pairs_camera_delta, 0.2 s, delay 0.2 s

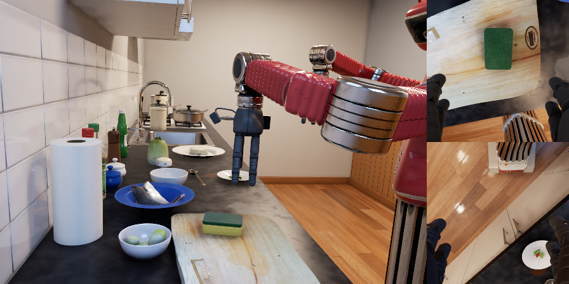R 388 -86 1305, -4 98 18, -61 11 -78, 126, tips 18 -74 147, 18 74 147, -18 74 147, -18 -74 147. L 75 69 817, -5 98 18, 13 -17 98, 126, tips 18 73 147, 18 -75 147, -18 -74 147, -18 74 147. Camera 382, 4 -98 -18

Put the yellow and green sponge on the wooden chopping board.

R: position x=-1 y=+0 z=+0 | L: position x=+7 y=-7 z=-2 rotation rx=-0.1 ry=+0.1 rz=-0.4 thumb thumb_x=+0 thumb_y=+1 thumb_z=+0 index index_x=+0 index_y=+0 index_z=+0 middle middle_x=+0 middle_y=+0 middle_z=+0 ring ring_x=+0 ring_y=+0 ring_z=+0
